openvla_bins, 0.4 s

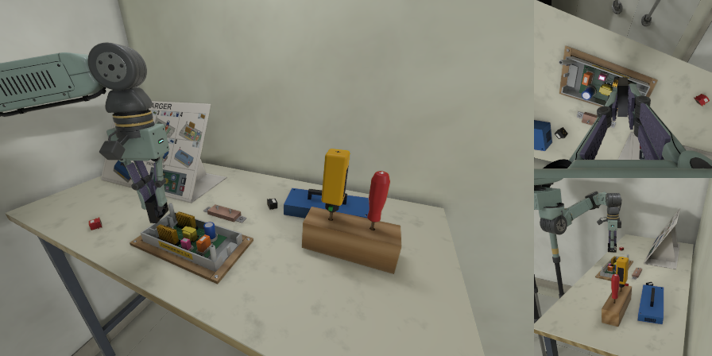R -234 40 498, 4 90 42, -99 -2 13, 14. Base. Camera 1182, -3 -90 -43

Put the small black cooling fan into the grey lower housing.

104 137 179 131 180 153 0 128 128 128
